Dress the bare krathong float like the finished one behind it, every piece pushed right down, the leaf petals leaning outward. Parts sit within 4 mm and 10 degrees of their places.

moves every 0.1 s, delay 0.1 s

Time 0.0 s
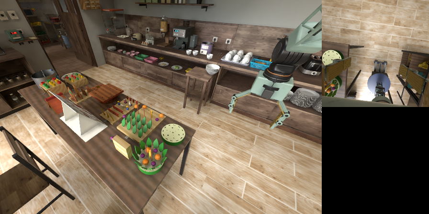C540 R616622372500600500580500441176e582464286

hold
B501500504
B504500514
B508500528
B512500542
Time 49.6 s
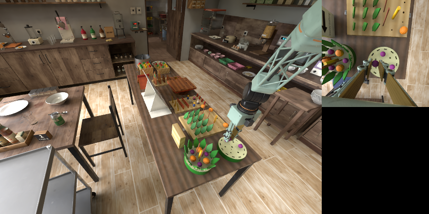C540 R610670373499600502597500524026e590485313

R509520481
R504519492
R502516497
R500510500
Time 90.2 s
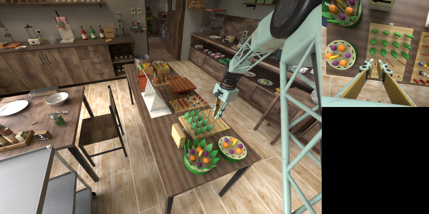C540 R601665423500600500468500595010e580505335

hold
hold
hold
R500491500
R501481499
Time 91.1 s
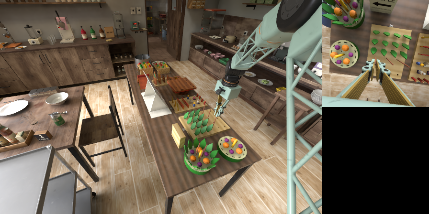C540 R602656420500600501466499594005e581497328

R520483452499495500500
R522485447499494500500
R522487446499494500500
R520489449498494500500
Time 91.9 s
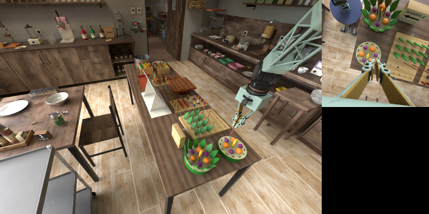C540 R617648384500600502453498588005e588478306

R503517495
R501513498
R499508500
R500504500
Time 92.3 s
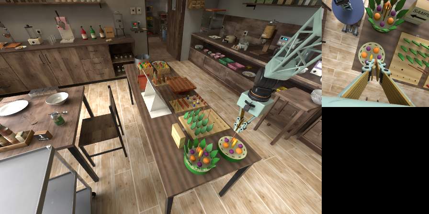C540 R618654382500600501453499588005e590481308

hold
R500501500
hold
hold
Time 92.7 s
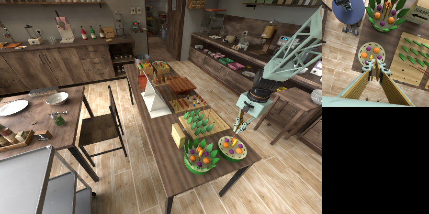C540 R618655382500600501453499588005e590481309

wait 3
R500503500
R499507499
R499510499
R499509500
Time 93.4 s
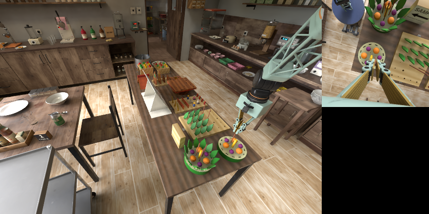C540 R618656381500600500453500588005e590482310

R500509501
R500510500
R500509500
R500507500
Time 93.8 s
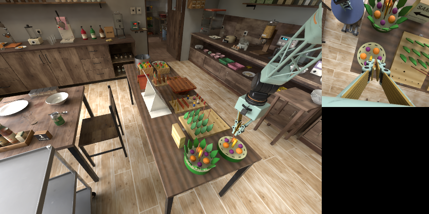C540 R618660382500600500453500588005e591484312

hold
hold
hold
R500501500500500500511
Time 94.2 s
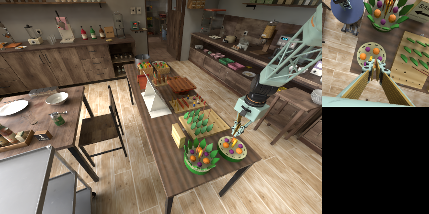C540 R618661382500600501453499588005e591484312

hold
hold
hold
hold
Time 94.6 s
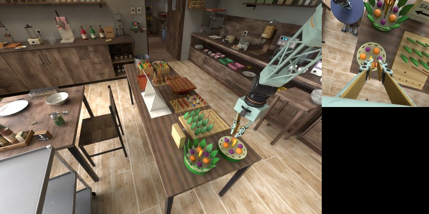C540 R618661382500600500453500588017e591485313

hold
hold
R500489500
R500477500
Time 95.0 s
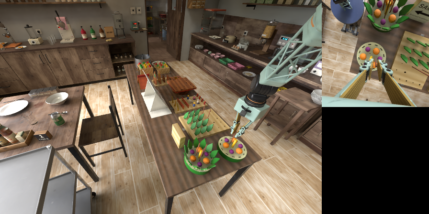C540 R617660381500600500453500588017e591484312

R499470501
R498473505
R494479518499501500500
R488485531499502500500
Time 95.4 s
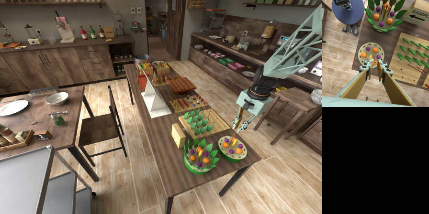C540 R617649385500600501453499588017e588479308

R482492547499503500500
R478497556500504500500
R477499561500505500500
R476502562501505500500
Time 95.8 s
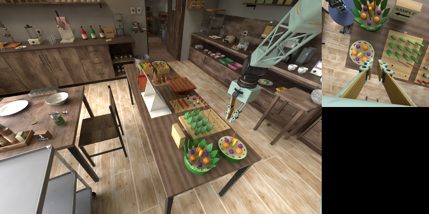C540 R609646405500600499458501591017e583487318

R476504562502505500500
R476505560502505500500
R479507555502504500500
R482510547502503500500
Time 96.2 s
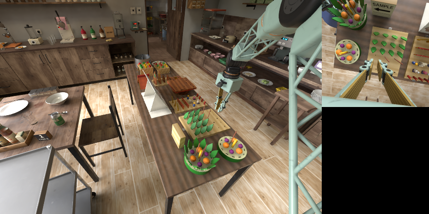C540 R600647427500600498464502593017e579498329

R487515535
R491518523503502501500
R496518511
R499515504
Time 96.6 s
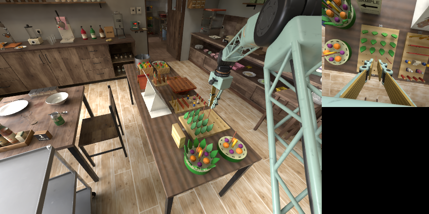C540 R595654440500600498467501594017e576511340

R500510500
R500505500
hold
hold
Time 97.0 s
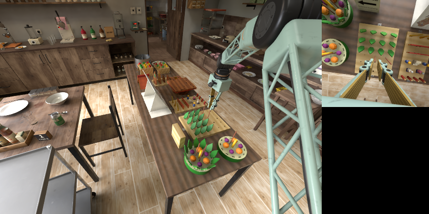C540 R595656440500600500467500594017e576511340

hold
hold
R500501500
hold
hold
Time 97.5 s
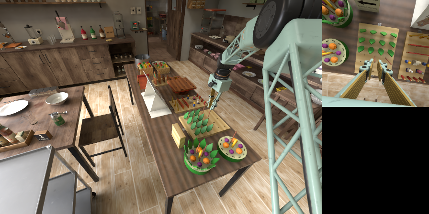C540 R595657440500600500467500594017e576511340

hold
R500509499
R501517498
R501521499
R500516500500500500490
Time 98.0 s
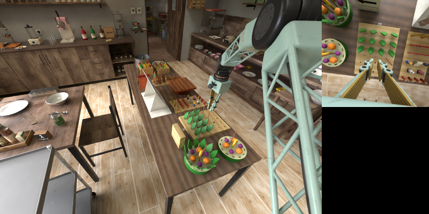C540 R595661439500600500467500594017e577514342

R499510500
R500506500
R500502500
hold
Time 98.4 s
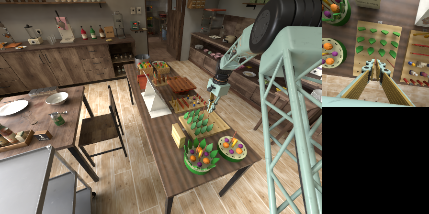C540 R595665440500600500467500594005e577515343

hold
hold
R500490500
R501480499
R506474497500501500500
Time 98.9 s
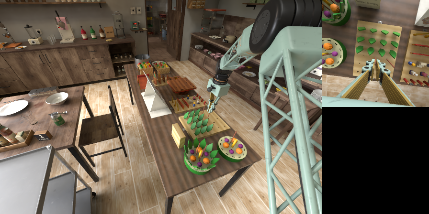C540 R595664439500600500467500594005e577515342

R513477494500502500500
R525479486500503500500
R536480476500505500500
R542481466499507500500
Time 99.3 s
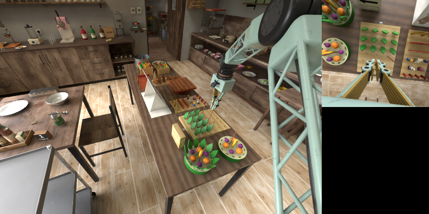C540 R602653435500600501470499595005e581506335

R542482459499508500500
R538482453499509500500
R534483448499509500500
R528486444499509500500
